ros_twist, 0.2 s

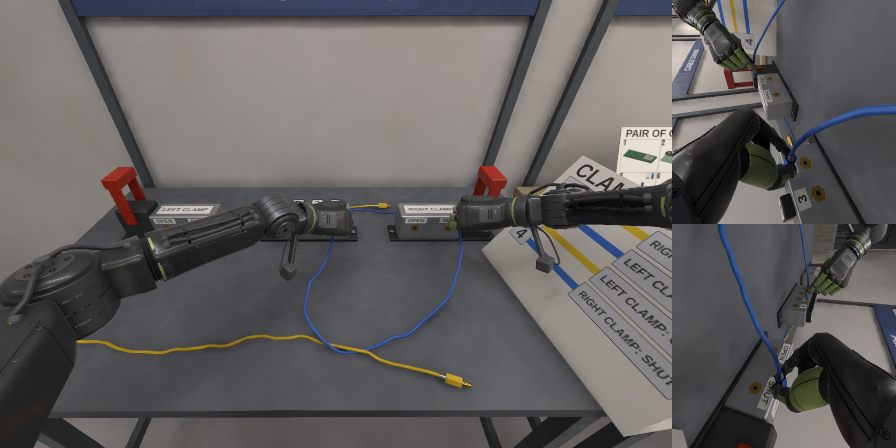R 678 -299 100, 77 2 -64, -4 100 0, 2, tips 17 35 124, 15 61 126, 7 45 62, -10 43 56, -22 42 51. L 671 1 91, 77 0 -64, -1 100 0, 5, tips 13 -31 125, 16 -56 126, 7 -45 63, -10 -43 56, -22 -42 51. Base. Head 0 37. Camera 111 -2 532, 79 0 -61, 0 -100 0

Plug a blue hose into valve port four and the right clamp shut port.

right_twist: {linear: {x: 0.002, y: 0.001, z: -0.001}, angular: {x: 0.00, y: 0.00, z: 0.00}}
right_gripper: {position: 0.000}
right_thumb: {thumb_x: 0.004, thumb_y: 0.016, thumb_z: -0.010}
right_index: {index_x: 0.004, index_y: -0.020, index_z: -0.010}
right_middle: {middle_x: 0.000, middle_y: 0.000, middle_z: 0.000}
right_ring: {ring_x: 0.000, ring_y: 0.000, ring_z: 0.000}
right_little: {little_x: 0.000, little_y: 0.000, little_z: 0.000}
left_twist: {linear: {x: -0.006, y: -0.003, z: -0.021}, angular: {x: 0.00, y: 0.00, z: 0.00}}
left_gripper: {position: 0.000}
left_thumb: {thumb_x: 0.000, thumb_y: 0.000, thumb_z: 0.000}
left_index: {index_x: 0.000, index_y: 0.000, index_z: 0.000}
left_middle: {middle_x: 0.000, middle_y: 0.000, middle_z: 0.000}
left_ring: {ring_x: 0.000, ring_y: 0.000, ring_z: 0.000}
left_little: {little_x: 0.000, little_y: 0.000, little_z: 0.000}
cmd_vel: {linear: {x: 0.000, y: 0.000}, angular: {z: 0.00}}
head: {pan: 0.00, tilt: 0.00}
